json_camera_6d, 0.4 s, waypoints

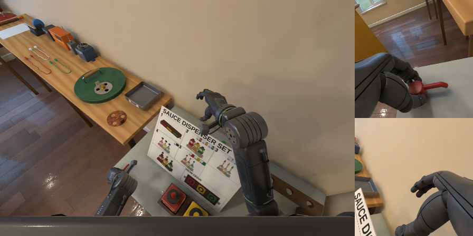R 81 -35 520, -30 19 93, -5 -98 19, 62, tips 12 2 104, 20 77 105, 5 76 105, -8 34 55, -18 33 50. L -267 261 732, 7 30 95, 97 20 -14, 18, tips 13 -23 104, 21 -53 105, 5 -54 105, -8 -34 51, -17 -33 46. Base. Head 0 55. Camera 769, 0 -57 -82
{"right": {"position": [0.081, -0.035, 0.520], "rotation": [-0.953, -0.009, -0.304, -0.050, -0.981, 0.186], "gripper": 0.062, "thumb": [0.012, 0.002, 0.104], "index": [0.020, 0.077, 0.105], "middle": [0.005, 0.076, 0.105], "ring": [-0.008, 0.034, 0.055], "little": [-0.018, 0.033, 0.050]}, "left": {"position": [-0.267, 0.261, 0.732], "rotation": [0.232, -0.931, 0.281, 0.970, 0.200, -0.137], "gripper": 0.018, "thumb": [0.013, -0.023, 0.104], "index": [0.021, -0.053, 0.105], "middle": [0.005, -0.054, 0.105], "ring": [-0.008, -0.034, 0.051], "little": [-0.017, -0.033, 0.046]}, "base": [0.000, 0.000, 0.000], "head": [0.001, 0.960]}

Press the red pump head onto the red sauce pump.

{"right": {"position": [0.081, -0.035, 0.520], "rotation": [-0.953, -0.009, -0.304, -0.050, -0.981, 0.186], "gripper": 0.062, "thumb": [0.012, 0.002, 0.104], "index": [0.020, 0.077, 0.105], "middle": [0.005, 0.076, 0.105], "ring": [-0.008, 0.034, 0.055], "little": [-0.018, 0.033, 0.050]}, "left": {"position": [-0.262, 0.250, 0.722], "rotation": [0.278, -0.924, 0.264, 0.956, 0.238, -0.173], "gripper": 0.004, "thumb": [0.014, -0.043, 0.098], "index": [0.018, -0.044, 0.102], "middle": [0.005, -0.044, 0.102], "ring": [-0.008, -0.034, 0.048], "little": [-0.017, -0.033, 0.044]}, "base": [0.000, 0.000, 0.000], "head": [0.001, 0.960]}
